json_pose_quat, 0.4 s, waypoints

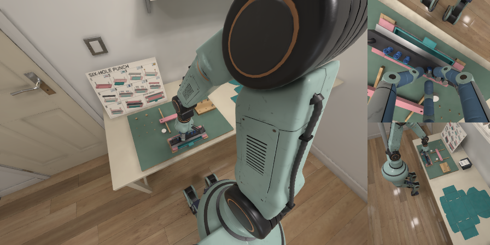R 330 36 877, 1 0 -100, 0 100 0, 21, tips 0 -19 147, 16 9 146, -16 10 147. Base. Head -26 56. Camera 39 179 1469, 51 -25 -83, -44 -90 0
{"arm": {"position": [0.330, 0.036, 0.877], "rotation": [0.003, 0.002, 1.000, 0.001], "gripper": 0.021, "thumb": [0.000, -0.019, 0.147], "index": [0.016, 0.009, 0.146], "middle": [-0.016, 0.010, 0.147]}, "base": [0.000, 0.000, 0.000], "head": [-0.453, 0.974]}

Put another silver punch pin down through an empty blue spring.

{"arm": {"position": [0.366, -0.008, 0.890], "rotation": [0.004, 0.096, 0.995, 0.001], "gripper": 0.022, "thumb": [0.000, -0.019, 0.146], "index": [0.016, 0.010, 0.146], "middle": [-0.017, 0.010, 0.146]}}
